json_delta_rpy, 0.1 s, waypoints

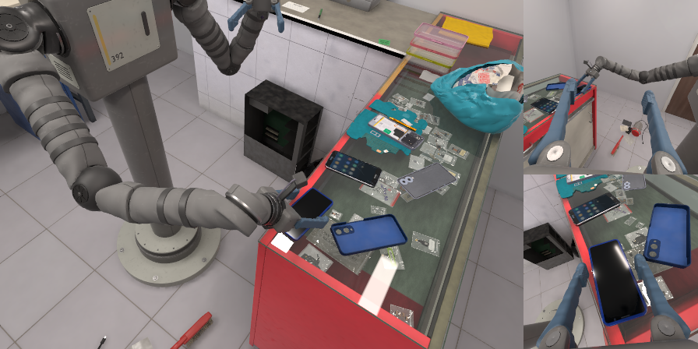R 703 -17 940, 22 76 -61, 96 -27 0, 89. L 329 249 1182, 48 -88 -7, -88 -47 -9, 124. Camera 860 -471 1585, -36 55 -75, 80 60 5

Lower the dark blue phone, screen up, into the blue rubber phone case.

{"right": {"position": {"x": 0.1, "y": 0.0, "z": -4.1}, "rotation": {"roll": -0.2, "pitch": 0.0, "yaw": -0.1}, "grip": 0.64}, "left": {"position": {"x": 0.2, "y": 0.1, "z": -0.1}}}
